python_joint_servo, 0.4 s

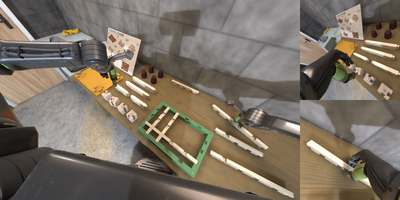R joints 87 70 -122 102 -144 58 -75, 459 -453 22, 0 0 -100, 70 -71 0, 13, tips 16 33 125, 22 61 125, 4 61 124, -10 40 67, -21 39 59. L joints 118 59 -111 128 66 -88 98, 440 262 255, 0 0 -100, -87 -50 0, 28, tips 15 -25 125, 23 -68 126, 6 -68 126, -10 -40 66, -22 -39 60. Torso joints 441. Base. Camera 96 13 602, 59 11 -80, 19 -98 0
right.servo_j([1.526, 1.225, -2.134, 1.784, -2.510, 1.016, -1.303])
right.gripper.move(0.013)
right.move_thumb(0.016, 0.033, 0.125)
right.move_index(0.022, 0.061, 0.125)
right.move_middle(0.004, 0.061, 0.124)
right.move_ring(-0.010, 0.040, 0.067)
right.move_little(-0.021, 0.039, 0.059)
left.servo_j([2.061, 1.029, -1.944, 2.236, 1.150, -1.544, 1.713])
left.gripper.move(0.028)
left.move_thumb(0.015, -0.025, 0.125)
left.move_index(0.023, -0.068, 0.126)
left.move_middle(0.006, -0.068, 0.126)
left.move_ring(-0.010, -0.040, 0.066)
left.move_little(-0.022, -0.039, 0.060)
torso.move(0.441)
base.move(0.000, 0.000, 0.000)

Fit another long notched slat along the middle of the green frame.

right.servo_j([1.587, 1.270, -2.107, 1.838, -2.461, 1.071, -1.376])
right.gripper.move(0.000)
right.move_thumb(0.016, 0.050, 0.119)
right.move_index(0.021, 0.055, 0.123)
right.move_middle(0.005, 0.054, 0.121)
right.move_ring(-0.011, 0.040, 0.066)
left.servo_j([2.061, 1.030, -1.944, 2.237, 1.150, -1.544, 1.714])
left.move_thumb(0.016, -0.025, 0.125)
left.move_middle(0.007, -0.068, 0.125)
left.move_little(-0.021, -0.039, 0.060)
